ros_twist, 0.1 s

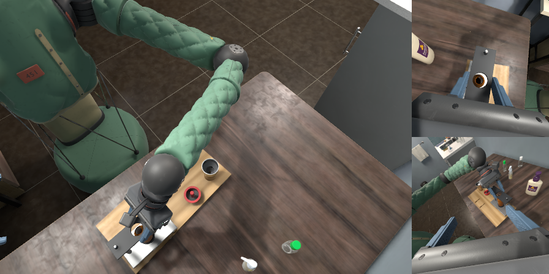R 573 -281 1099, 34 75 -57, 85 -50 -17, 110. L 742 -136 904, -4 -56 -83, -100 9 -1, 49. Camera 944 -103 1614, -31 34 -89, 74 67 0

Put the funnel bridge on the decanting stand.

right_twist: {linear: {x: 0.000, y: 0.000, z: 0.000}, angular: {x: 0.00, y: 0.00, z: 0.00}}
right_gripper: {position: 0.110}
left_twist: {linear: {x: 0.000, y: 0.000, z: 0.000}, angular: {x: -0.01, y: -0.03, z: 0.00}}
left_gripper: {position: 0.064}
